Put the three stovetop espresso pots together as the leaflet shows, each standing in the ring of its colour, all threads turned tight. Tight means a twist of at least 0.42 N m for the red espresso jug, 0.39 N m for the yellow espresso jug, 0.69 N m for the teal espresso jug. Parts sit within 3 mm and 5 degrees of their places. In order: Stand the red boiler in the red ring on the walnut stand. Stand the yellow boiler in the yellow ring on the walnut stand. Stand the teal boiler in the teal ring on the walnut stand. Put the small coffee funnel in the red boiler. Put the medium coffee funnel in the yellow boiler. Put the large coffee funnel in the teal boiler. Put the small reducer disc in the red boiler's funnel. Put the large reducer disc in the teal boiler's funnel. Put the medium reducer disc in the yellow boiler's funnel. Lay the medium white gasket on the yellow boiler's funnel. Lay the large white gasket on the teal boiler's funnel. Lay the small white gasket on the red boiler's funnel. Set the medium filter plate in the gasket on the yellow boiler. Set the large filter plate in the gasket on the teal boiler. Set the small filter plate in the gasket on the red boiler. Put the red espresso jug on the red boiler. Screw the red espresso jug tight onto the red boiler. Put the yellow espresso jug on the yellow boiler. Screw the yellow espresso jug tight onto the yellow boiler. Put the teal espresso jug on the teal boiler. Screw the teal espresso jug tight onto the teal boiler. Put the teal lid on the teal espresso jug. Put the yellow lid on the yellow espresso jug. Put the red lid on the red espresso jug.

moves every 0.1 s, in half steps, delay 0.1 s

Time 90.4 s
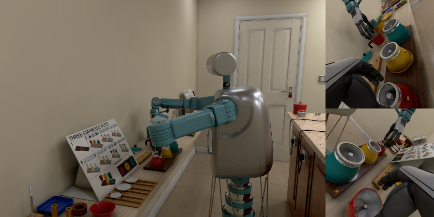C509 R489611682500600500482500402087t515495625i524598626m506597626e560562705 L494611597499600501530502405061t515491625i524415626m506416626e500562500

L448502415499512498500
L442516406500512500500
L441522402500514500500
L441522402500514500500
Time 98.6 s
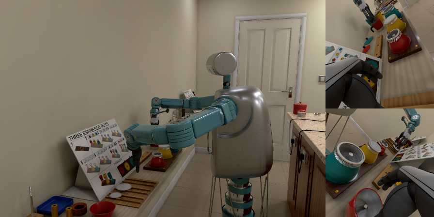C509 R489611682500600500482500402087t515495625i524598626m506597626e560562705 L467618548501600502516502401076t515498625i524408626m506408625e519557474

L455526401
L467526427498504501500
L480524456
L491514480
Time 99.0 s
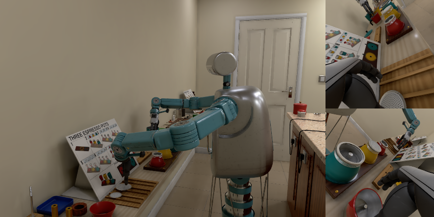C509 R489611682500600500482500402087t515495625i524598626m506597626e560562705 L459623531501600502513502401076t515498625i524408626m506408625e520558474

hold
L500502500
hold
hold
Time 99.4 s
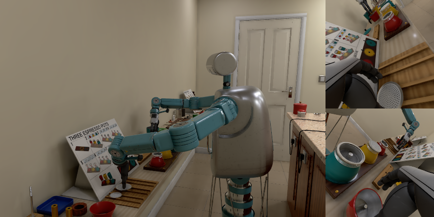C509 R489611682500600500482500402087t515495625i524598626m506597626e560562705 L458625528500600502512502401076t515498625i524408626m506408625e519559474

hold
L499510503501502502500e496494501
L498522505e493500505
L497526503
L500524500t500499500i500502500m500503500
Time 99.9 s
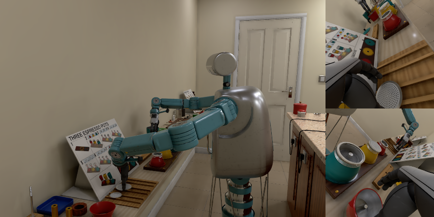C509 R489611682500600500482500402087t515495625i524598626m506597626e560563705 L458627529499600502511502401076t515498625i524408626m506408625e518559475

L500514500t500493500i500507500m500505500
L500508500t500491500i500509500m500505500
Lt500497500i500504500m500505500
Lt500503500i500498500m500501500
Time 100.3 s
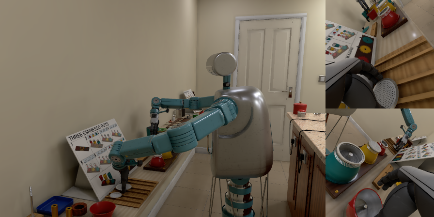C509 R489611682500600500482500402087t515495625i524598626m506597626e560563706 L458631529500600502511502401066t515494625i524413626m506412625e518560475

Lt500501500i500499500
Lt500499500
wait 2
L500496500
L500480500
